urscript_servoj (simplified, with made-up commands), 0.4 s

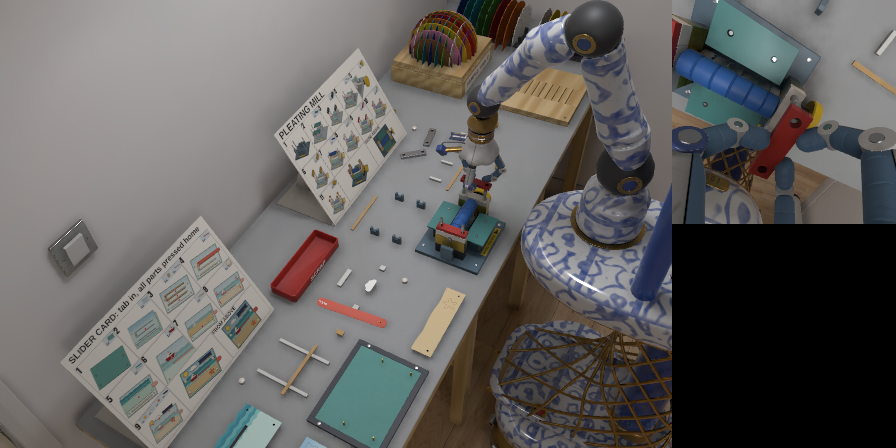R joints -27 15 -30 134 13 34 76, 378 -4 136, 0 -1 -100, 2 -100 1, 25, tips 0 -22 132, 16 11 132, -17 10 132. Torso joints 580. Base. Camera -43 1120 1290, 42 -54 -73, -84 -53 -9
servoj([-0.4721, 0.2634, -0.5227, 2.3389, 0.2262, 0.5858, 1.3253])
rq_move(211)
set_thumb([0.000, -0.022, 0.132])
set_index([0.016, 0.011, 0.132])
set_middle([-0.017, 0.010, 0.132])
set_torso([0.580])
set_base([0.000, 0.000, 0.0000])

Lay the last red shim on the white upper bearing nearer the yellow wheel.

servoj([-0.4570, 0.2997, -0.5115, 2.3253, 0.2398, 0.5782, 1.3033])
rq_move(237)
set_thumb([0.000, -0.018, 0.131])
set_index([0.016, 0.008, 0.131])
set_middle([-0.016, 0.007, 0.131])
set_base([0.000, 0.000, -0.0001])
